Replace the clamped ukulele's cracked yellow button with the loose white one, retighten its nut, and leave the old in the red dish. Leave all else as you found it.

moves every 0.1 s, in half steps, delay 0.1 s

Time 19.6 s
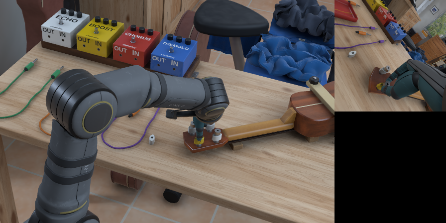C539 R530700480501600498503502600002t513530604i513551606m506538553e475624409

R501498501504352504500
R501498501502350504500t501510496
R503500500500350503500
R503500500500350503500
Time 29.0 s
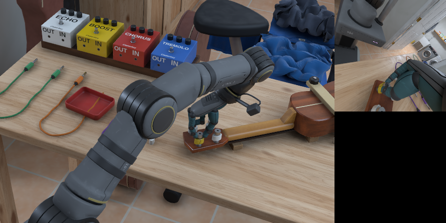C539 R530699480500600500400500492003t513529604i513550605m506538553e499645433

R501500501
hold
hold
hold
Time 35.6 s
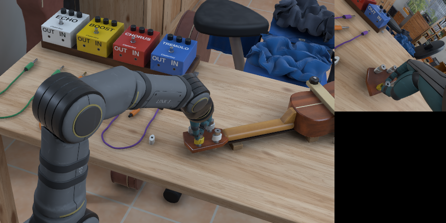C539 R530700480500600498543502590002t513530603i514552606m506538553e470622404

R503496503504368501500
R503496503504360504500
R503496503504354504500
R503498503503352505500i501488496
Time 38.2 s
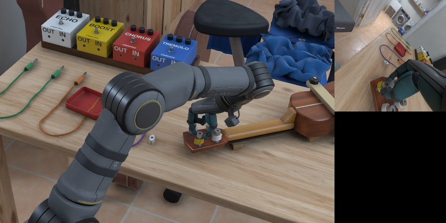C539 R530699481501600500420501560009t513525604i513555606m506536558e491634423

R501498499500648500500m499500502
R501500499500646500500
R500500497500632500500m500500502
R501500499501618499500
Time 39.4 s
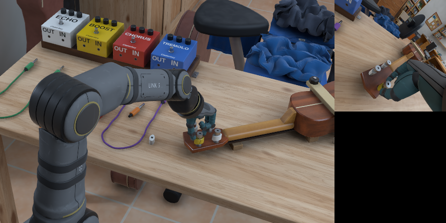C539 R529700480498600499585502553010t513524605i513555606m505537562e469622404

R507496501501638496500
R506496500501646496500
R503498500498648496500
R500500500499648499500
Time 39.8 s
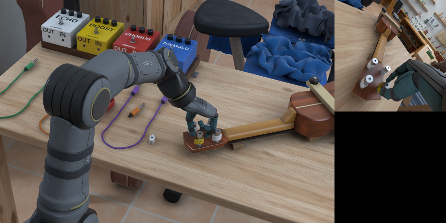C539 R530699480499600500599501483010t513524605i513555606m505537562e472625416

R499500499499648499500
R499500499499648499500
R499500499497636500500
R499500499497596500500
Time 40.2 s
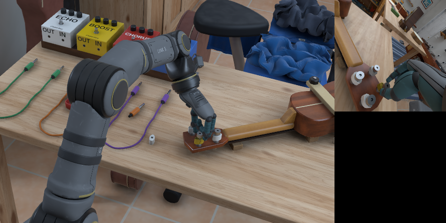C539 R530699480500600501546501411010t513524605i513555606m505537562e480637436

R500500500499552501500
hold
R501498499500506500500
hold
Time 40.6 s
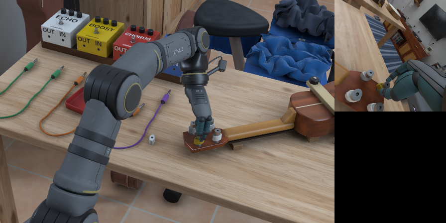C539 R530699481500600500516500401010t513524605i513555606m505537562e483641440

hold
Rt500502500i500498500
Rt499506500i500493500
R501500499500498500500
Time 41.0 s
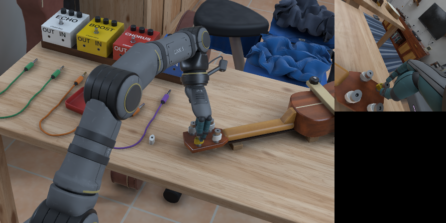C539 R530699480500600500515500401009t513525605i513554606m505537562e483641440

Rt500506500i501492500
Rt501503499i501495499
R501500499500496500500t501507498i502492497m500500499
R503500500500494500500t501511496i502488495m500500497
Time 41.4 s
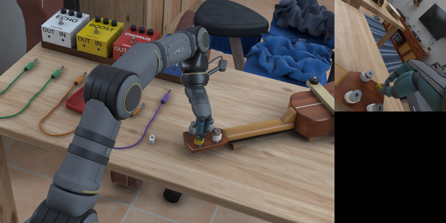C539 R530699480500600500516500401004t513527605i513550607m505537562e483641440

R501500501500486500500t501513496i502487495
R501500501500470500500m500500497
R501498499500434500500t501512496m500500497
R501498499501398501500
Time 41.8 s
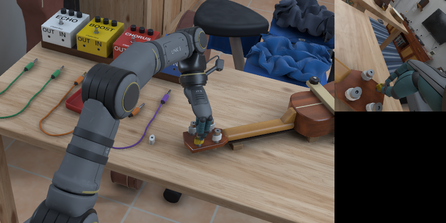C539 R530699480500600500526500404002t512528605i513550606m505537559e482640439

R500498500501370501500
R500498500500358500500m500500497
R500498500500352500500
R500500500500352500500
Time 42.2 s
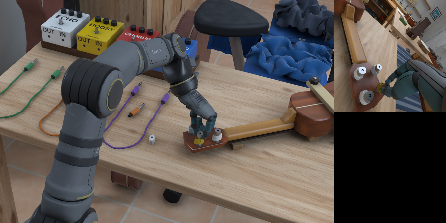C539 R530699480499600500582501442003t512528605i513549606m505537556e476630428

R500500500500352500500t502512496i502489496m500500498
R500500500501354499500
R499500499501368499500
R500498500501382499500
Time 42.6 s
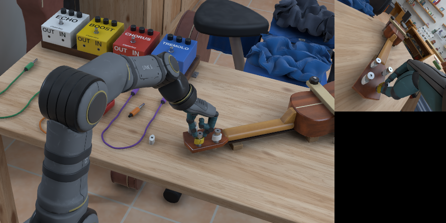C539 R530699480499600499598501520003t513528605i514550606m505537554e471624411

R500498500501396499500
R503498500501404499500
R503498500503412500500
R504498498503414500500
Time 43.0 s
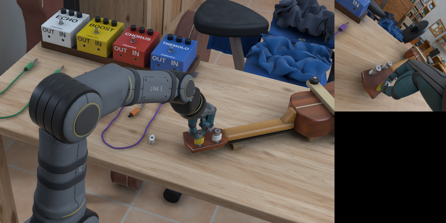C539 R530699480500600499571501571002t513530604i514551606m505537553e469622403

R503500500501410501500
R503498503501396501500
R503498503501380501500t500509497i502486495m500501499
R502498504504366501500
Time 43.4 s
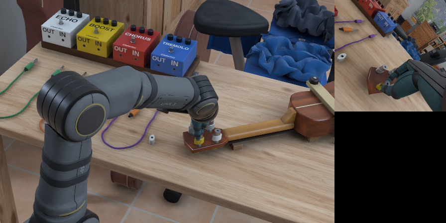C539 R530699480500600498527502596002t514530604i514552606m505537553e471623405

R502498504506358502500
R500498503504352504500
R501498501502350504500
R500498500500350503500e586568581
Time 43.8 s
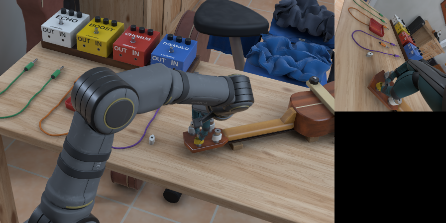C539 R530699480501600499452501588003t514529604i514550606m505538553e482627415

R501500499500352503500
R501500499500352503500
R501500499500362503500
R501498499500402503500
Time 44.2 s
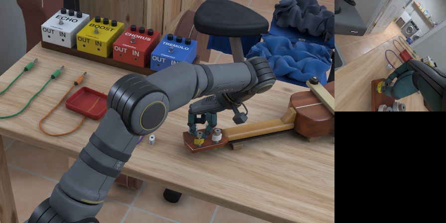C539 R530699480501600500403501524003t514529604i514550606m505538553e495638427

hold
hold
R503500500500494500500
R501500499
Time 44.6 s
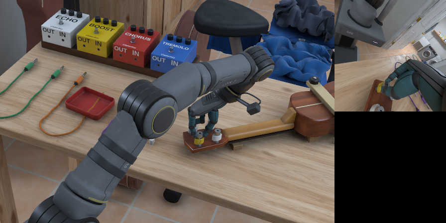C539 R530699480500600500400500492003t513529604i514550606m505538553e499645433

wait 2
Rt500505499i500494499
R503498500500502500500t501500500i500501500
Rt500499500
R500500500500504500500t500498500i500501500
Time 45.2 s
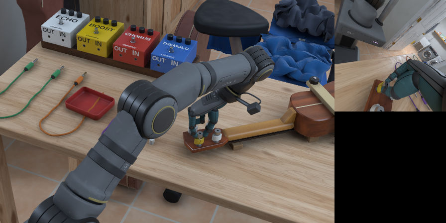C539 R530699480500600500400500492004t513528604i514551606m505538553e499645433

R500500500500512500500t500497500i500501500
R500500500500528500500t500496500i500503500
R501500499500558500500
R500498500500594500500i500502499m500499503
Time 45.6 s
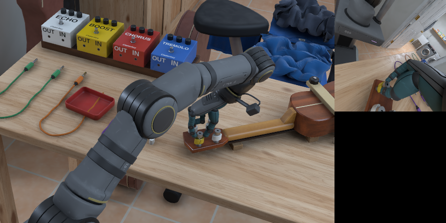C539 R530699480500600500400500498008t513525605i514554606m505538553e499644432

R500498500500622500500i499501499m500499506e449432444
R501498499500638500500m500498506
R501498499500646500500i499500500m500499506
R501498499501648501500m500500502
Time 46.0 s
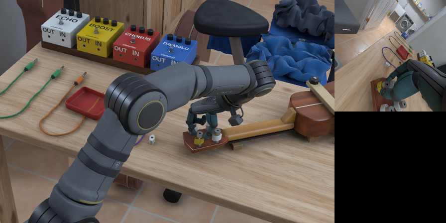C539 R530699481501600500415501553010t513524604i513556605m505537558e493635425

R501498499501648501500m500500502
R500498497500648500500m500500502
R500500497500638500500m500500502
R501500499501624499500
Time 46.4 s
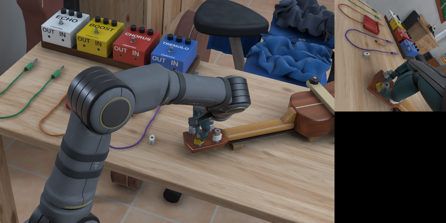C539 R530699480500600499481501598010t513524604i513556605m505536561e479625413

R503500500501610499500
R501498501501600499500
R500496503501592499500
R502496504504588498500
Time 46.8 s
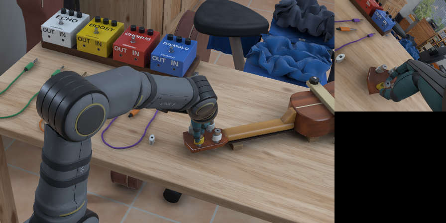C539 R530700480499600498544502590010t513524604i513556605m505536562e471622404

R502496504503590497500
R503498503503600497500
R506496502501610496500
R507496501501622496500
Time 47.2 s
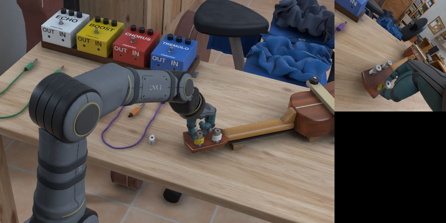C539 R529700480498600499581502558010t513524604i513556605m505536562e469622404

R507496501501634496500
R504496501501644496500
R503498500500648497500
R503500500500648497500
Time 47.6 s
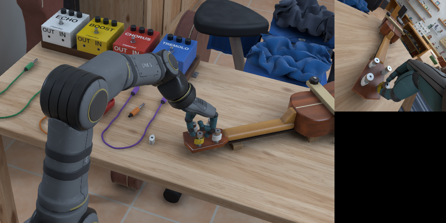C539 R530699480499600500600501492010t513524604i513556605m505536562e471624414

R501500499499648499500
R499500499499648499500
R499500499497646500500
R499500499497614500500
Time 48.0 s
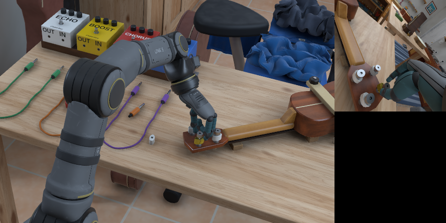C539 R530699480500600501562501421010t513524604i513556605m505536562e477633432

R500500500499570501500
hold
hold
R501498499500502500500
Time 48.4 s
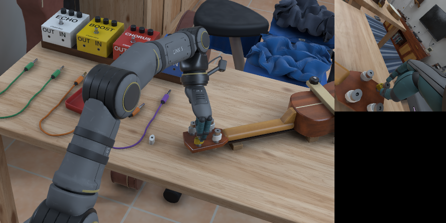C539 R530699481500600500516500401010t513524604i513556605m505536562e483641440

hold
Rt500504500i500496500
R500500500500498500500t500505500i500495500
Ri500495500
R500500500500496500500t500504500i501494500
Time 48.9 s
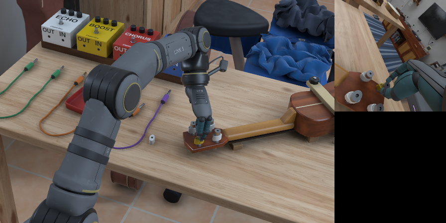C539 R530699480500600500515500401006t513526604i513553606m505536562e483641440

R501498499t500501499i501497499
R501498499500496500500t500505498i501494498
R501500499500494500500t500509497i501490496m500500497
R500500500500484500500t500511497i501489496
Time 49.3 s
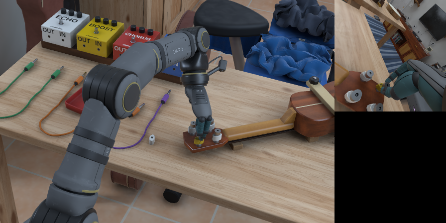C539 R530699480500600500517500401004t513527604i513551606m505536562e482641440

R500498500500464500500
R500498500500430500500t501510497m500500497
R501498499500398500500
R501498499500374500500m500500497
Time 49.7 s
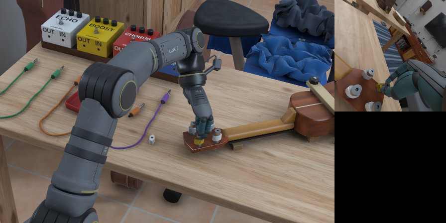C539 R530699480500600500533500406002t513528604i513550605m506536559e480638438

R501498499500364500500
R501498499500362500500m500500497
R500498500500362500500
R500498500500362500500
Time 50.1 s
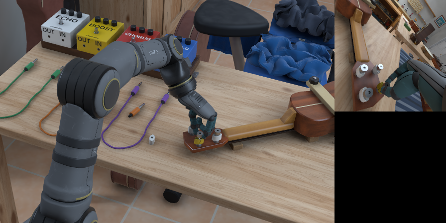C539 R530699480500600500587500450003t513528604i513549605m506536556e474628424

R499498499500362500500
R499498499501368501500t500511496m500501499
R499498499501376501500
R501498499503388500500
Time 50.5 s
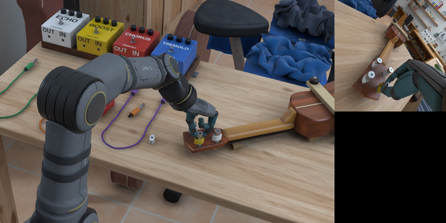C539 R530699480499600499597501524002t514529604i513550605m506537554e470623408

R504496498504400498500t500508498m500501499
R504494498504410498500
R504494498503412500500
R503494500503408500500
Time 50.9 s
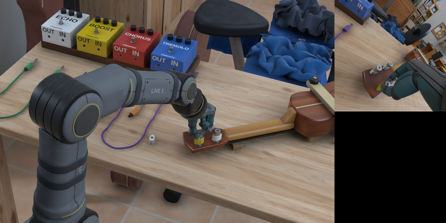C539 R530699480499600499567501574002t514530604i513552605m506538553e469622403

R504494501503402500500
R503492503504390501500
R503490503504380501500
R503492503504402501500
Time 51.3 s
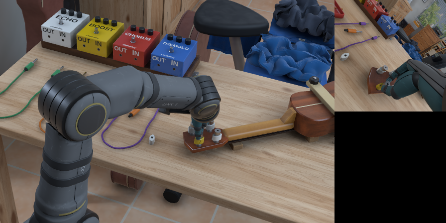C539 R530699480501600498521502598002t514530604i513552606m506538553e472623406

R503492503503438503500
R501496501503472503500
hold
hold
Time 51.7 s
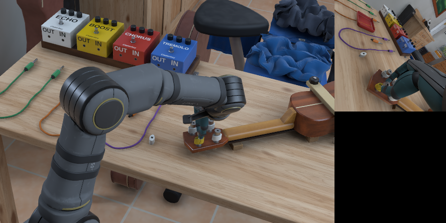C539 R530698480501600500479500598003t513529604i513551605m506538553e478625412

hold
hold
R500486500
R504474496
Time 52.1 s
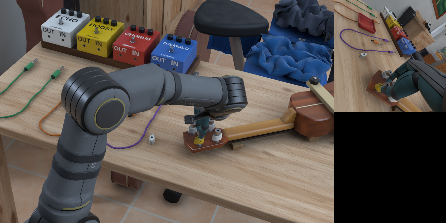C539 R530697480500600500478500597003t513529604i513551605m506538553e479625412

R518460476500496500500
R535462451500492500500
R551496430500486500500
R555540423500484500500
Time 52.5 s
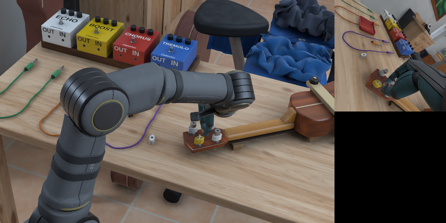C539 R533692476500600500475500597003t513529604i513551605m506538553e479625411

R545584441499486501500
R528606463499488501500
R513604482
R505586494
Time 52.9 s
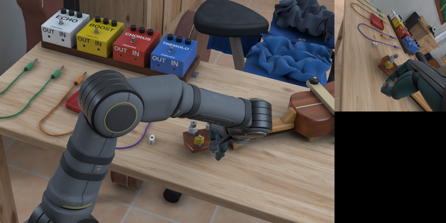C539 R540705467500600500468500595003t513529604i513551605m506538553e485627413

R501562499
R500540500
hold
hold
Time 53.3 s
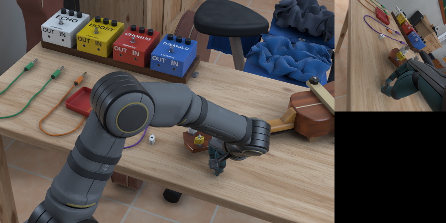C539 R540715466500600500467500594003t513529604i513551605m506538553e489630416

R500502500
hold
hold
Rt500505498i501494498
R501498499500498500500t500499500i500499500
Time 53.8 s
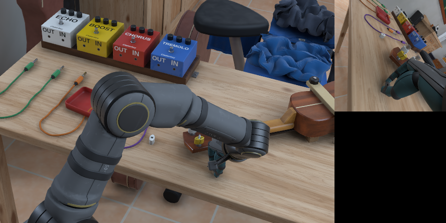C539 R540715466500600500467500594003t513529604i513551605m506538553e489630417

R501498499500500500500i500501500
R501496499t500499500i500502500
R500486500t500499500i500502500
R501470501t500497500i500503500
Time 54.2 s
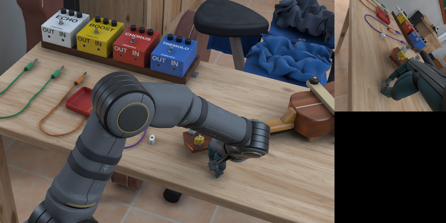C539 R540715466500600500467500594006t513527604i513553605m506538553e489630416

R501438501t500495500i500505500m500498503
R499410504t500495500m500499503
R490386515m500499507
R478382531m500499506
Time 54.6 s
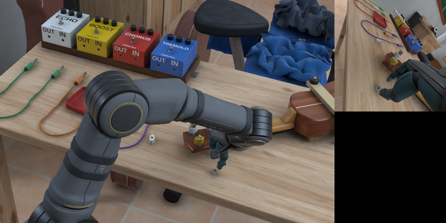C539 R540705467500600500467500594012t513522604i513557605m506537555e486628414

R455414559m500500505
R441462579m500500503
R448516571
R466554547
